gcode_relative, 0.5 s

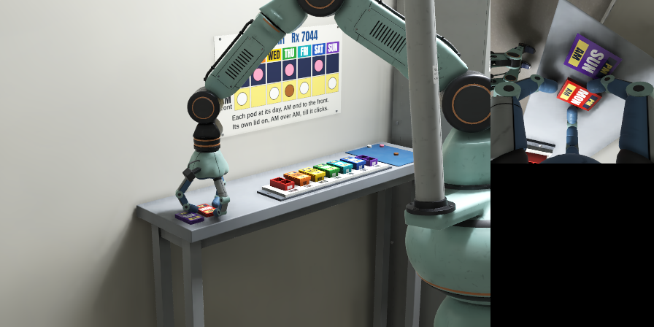R 407 356 855, 0 0 -100, 100 -5 0, 48, tips 0 -32 133, 28 16 133, -28 16 132. Base. Camera -861 1261 1416, 75 -60 -28, -63 -78 -2

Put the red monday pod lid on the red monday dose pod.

G91 G1 X0.1 Y0.1 Z-0.4 A0.0 B0.0 C0.0 S35.5
M100 (thumb) 0.0 7.7 0.1
M100 (index) -7.0 -3.8 0.1
M100 (middle) 6.8 -2.8 0.3
